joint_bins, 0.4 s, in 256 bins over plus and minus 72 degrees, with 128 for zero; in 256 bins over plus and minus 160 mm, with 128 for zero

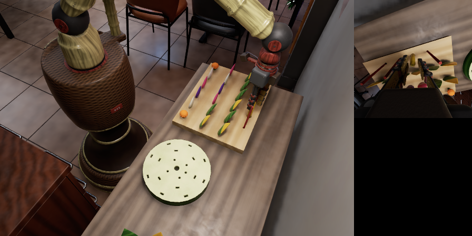R joints -28 36 19 68 0 57 22, 664 340 931, 0 0 -100, 10 -99 0, 30. Torso joints 198. Base. Camera 935 -266 1640, -46 39 -80, 66 75 -1

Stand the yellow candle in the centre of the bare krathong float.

128 129 128 127 128 128 128 24 128 128 128 128
